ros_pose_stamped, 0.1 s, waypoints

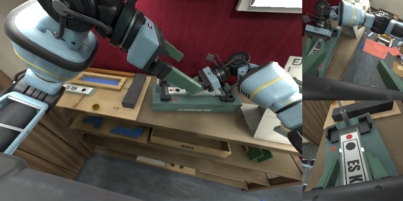R 635 -68 79, -18 79 -59, 98 17 -8, 57. L 440 -9 295, 22 -79 -58, -96 -26 0, 110. Base. Camera 212 16 427, 67 14 -73, 20 -98 0
right_pose: {position: {x: 0.6353, y: -0.0681, z: 0.0794}, orientation: {x: -0.588, y: -0.670, z: -0.265, w: 0.369}}
right_gripper: {position: 0.0575}
left_pose: {position: {x: 0.4401, y: -0.0087, z: 0.2949}, orientation: {x: 0.705, y: -0.539, z: 0.368, w: 0.278}}
left_gripper: {position: 0.1100}
base: {forward: 0.0000, left: 0.0000, turn_left: 0.000}

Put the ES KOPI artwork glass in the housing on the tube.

right_pose: {position: {x: 0.6385, y: -0.0674, z: 0.0794}, orientation: {x: -0.589, y: -0.669, z: -0.265, w: 0.368}}
right_gripper: {position: 0.0494}
left_pose: {position: {x: 0.4402, y: -0.0089, z: 0.2943}, orientation: {x: 0.709, y: -0.534, z: 0.369, w: 0.277}}
base: {forward: 0.0000, left: 0.0003, turn_left: 0.000}
